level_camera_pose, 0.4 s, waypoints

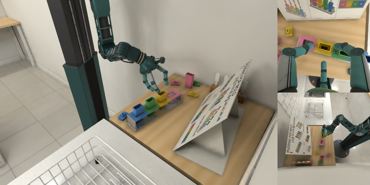R 73 513 748, 41 86 -31, -86 25 -45, 69, tips 0 -43 153, 37 22 152, -37 21 152. Base. Camera 1549, -3 59 81, 100 5 0
R518628437541586469414525455069t500500500i500500500m500500500 B500500500

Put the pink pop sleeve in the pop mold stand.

R538628455551586496450526417071i501500500
